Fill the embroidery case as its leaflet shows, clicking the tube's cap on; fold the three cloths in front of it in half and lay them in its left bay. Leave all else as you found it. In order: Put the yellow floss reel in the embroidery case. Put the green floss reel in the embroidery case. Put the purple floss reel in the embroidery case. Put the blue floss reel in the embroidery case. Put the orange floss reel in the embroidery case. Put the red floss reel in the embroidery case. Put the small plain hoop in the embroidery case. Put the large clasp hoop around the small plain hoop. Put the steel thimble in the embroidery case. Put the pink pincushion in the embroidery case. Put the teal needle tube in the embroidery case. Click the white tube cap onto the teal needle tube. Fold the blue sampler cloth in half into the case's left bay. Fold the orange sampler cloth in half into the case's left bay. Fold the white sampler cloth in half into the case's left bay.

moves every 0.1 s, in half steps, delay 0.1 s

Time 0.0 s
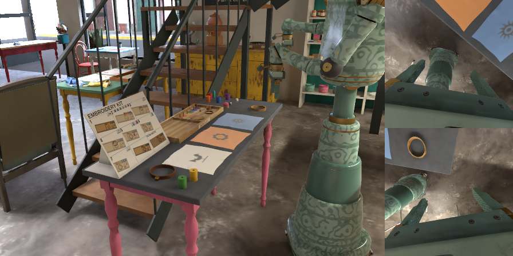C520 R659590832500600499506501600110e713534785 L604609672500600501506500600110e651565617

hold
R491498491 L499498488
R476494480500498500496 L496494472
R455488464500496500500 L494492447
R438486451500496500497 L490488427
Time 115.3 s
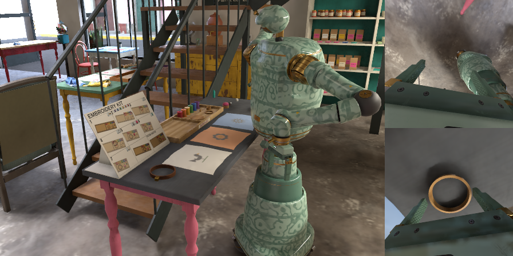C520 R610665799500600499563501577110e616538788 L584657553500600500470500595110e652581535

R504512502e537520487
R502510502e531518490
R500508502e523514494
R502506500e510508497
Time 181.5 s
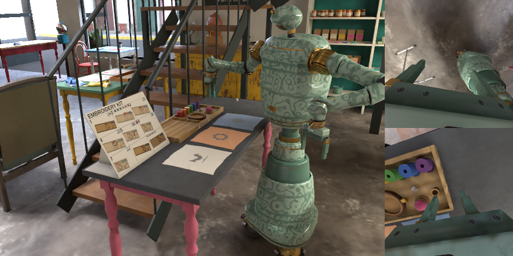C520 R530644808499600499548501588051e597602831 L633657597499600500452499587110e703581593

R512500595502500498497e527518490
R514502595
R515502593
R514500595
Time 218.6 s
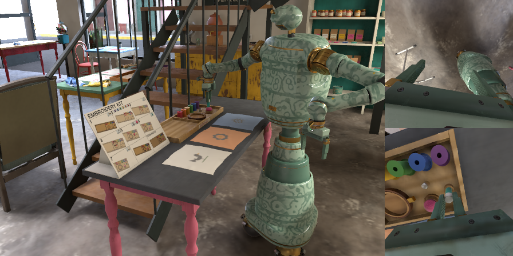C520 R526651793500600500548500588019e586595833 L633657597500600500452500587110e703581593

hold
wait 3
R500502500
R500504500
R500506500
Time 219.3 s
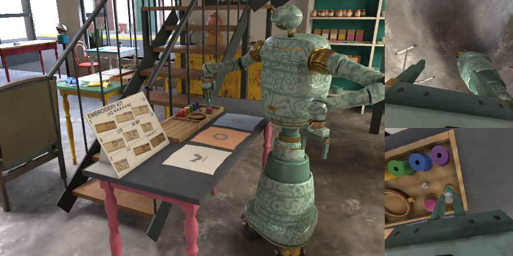C520 R526651793500600500548500588019e586595833 L633657597499600500452500587110e703581593

R502506500
R502506500
R500504500
R500500500
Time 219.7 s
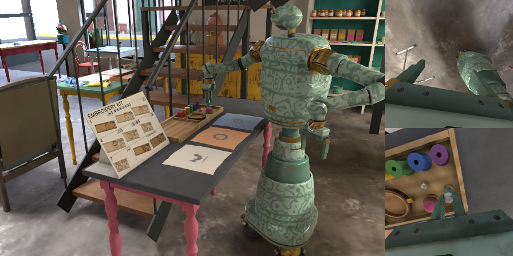C520 R526652793500600500548500588019e586595833 L633657597499600500452500587110e703581593

hold
hold
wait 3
R500500500500500500517
hold
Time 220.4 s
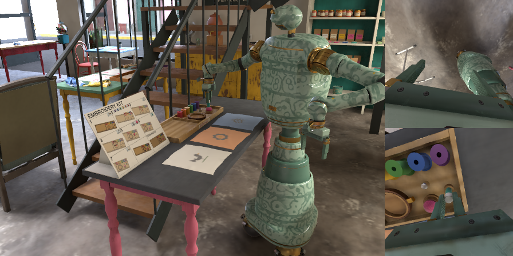C520 R526652793500600500548500588019e586595833 L633657597499600500452500587110e703581593

hold
hold
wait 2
R500482500
R502464500
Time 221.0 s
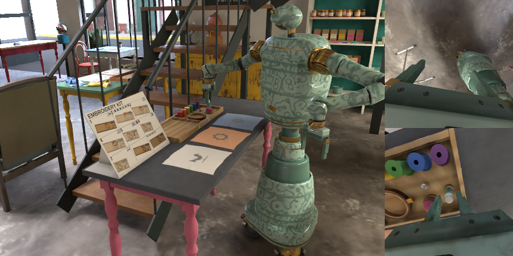C520 R526652793500600500548500588036e586595833 L633657597499600500452500587110e703581593

R506448496500496500500
R513444493500492500500
R521458490500482500500
R527474486500472500503
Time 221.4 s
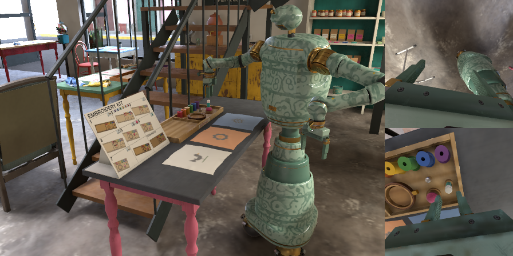C520 R528641792500600500544500590036e586591835 L633657597500600500452500587110e703581593

R531484484500466498500
R533488483500466498503
R536490481502466500500
R536490481500468500500
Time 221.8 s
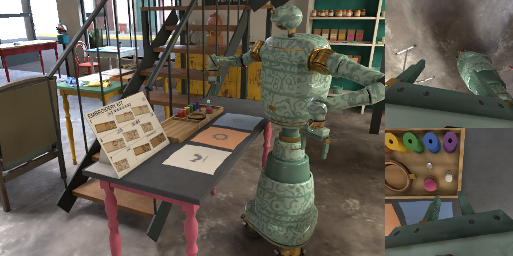C520 R534638789500600500521500598041e588590835 L633657597500600500452500587110e703581593

R529490486500474498500
R521494490500480498500e506506498
R513496493500488500500
R506498496500494500500
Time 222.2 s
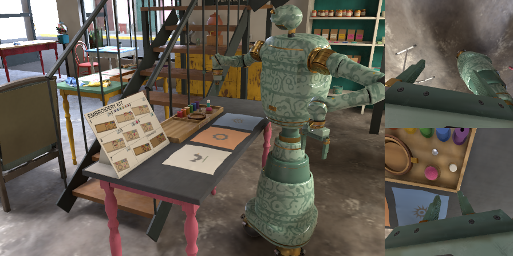C520 R540636786500600500504500600041e591591835 L633657597500600500452500587110e703581593

hold
hold
R500500500
R498500496 B500500498
R495500492500498500500 B500500495
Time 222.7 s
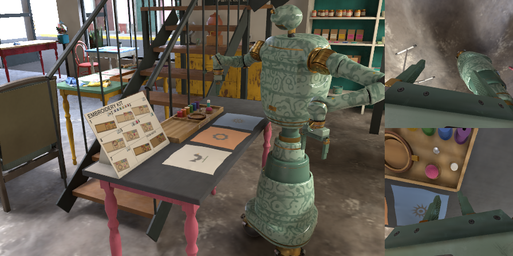C520 R540636785500600500502500600041e591591835 L633657597499600500452500587110e703581593

R491500487500496500500 B500501491
R487498483500494500500 B500501487
R484498479500494500500 B501501483
R482500476500492500500 B501501481
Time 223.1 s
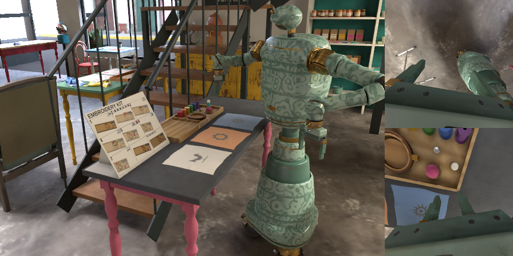C520 R540636785500600501502499600041e590590836 L630658597499600500454499589110e700581591

R480500474498492500500 B501501480
R478498472498490500500 B500501478
R478498472500490500500 B500502478
R480500472500492500500 B501502478
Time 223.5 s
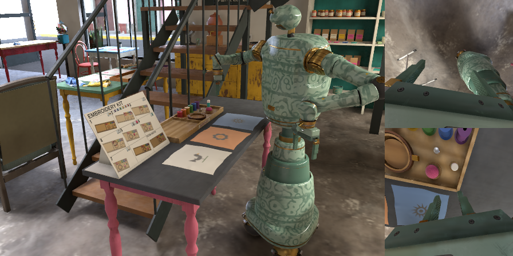C520 R540636785500600500502500600041e589586838 L623657597500600500460500592110e692580588

R482500472500492502500 B501501479
R482500474498492502500 B501501480
R484500479498494500500 B500501483
R487498481500496500500 B500501486
